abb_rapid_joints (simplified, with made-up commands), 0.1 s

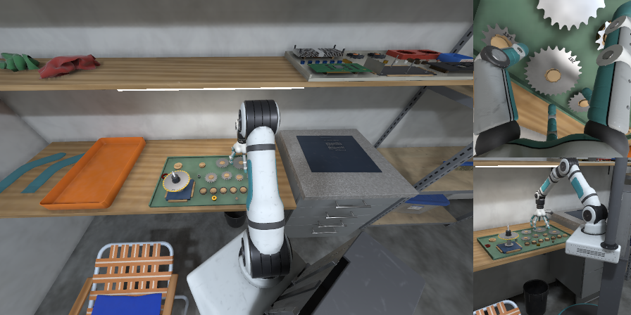R joints 32 39 93 0 49 -78, 554 -305 59, 0 0 -100, 70 72 0, 122, tips 0 -69 147, 110 -35 132, 40 56 147, -41 56 147, -110 -36 132. Torso joints 632. Base. Camera 8 137 781, 57 -42 -71, -59 -81 0
MoveAbsJ [31.9,38.6,92.8,0.3,48.6,-77.8], v10, fine, tool0;
g_MoveTo 122.4;
Set_thumb [0.0,-69.3,146.6];
Set_index [110.3,-35.5,131.6];
Set_middle [40.4,55.9,146.5];
Set_ring [-40.9,55.9,146.6];
Set_little [-110.1,-35.6,131.7];
Set_torso [632.1];
Set_base [0.0,0.0,0.0];

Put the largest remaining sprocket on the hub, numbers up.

MoveAbsJ [31.7,39.4,92.6,0.3,48.1,-77.6], v40, fine, tool0;
g_MoveTo 122.3;
Set_thumb [0.0,-69.5,146.6];
Set_index [113.7,-36.6,128.1];
Set_middle [40.3,55.8,146.4];
Set_ring [-41.1,56.2,146.3];
Set_little [-114.2,-36.9,127.6];
Set_base [0.1,0.0,0.0];
